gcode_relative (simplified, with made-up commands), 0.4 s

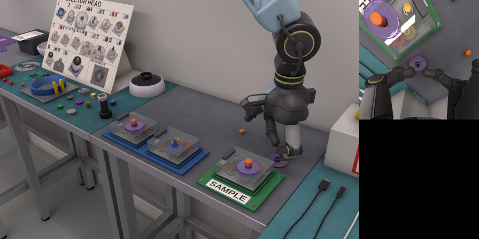R 409 -667 838, 5 3 -100, 89 45 6, 15, tips 0 -21 158, 30 124 157, 0 17 160, -30 122 159. Camera -315 -661 1348, 81 26 -52, 28 -96 -5

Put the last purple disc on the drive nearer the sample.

G91 G1 X-0.7 Y-0.8 Z-12.2 A-0.3 B0.4 C0.1 S15.0
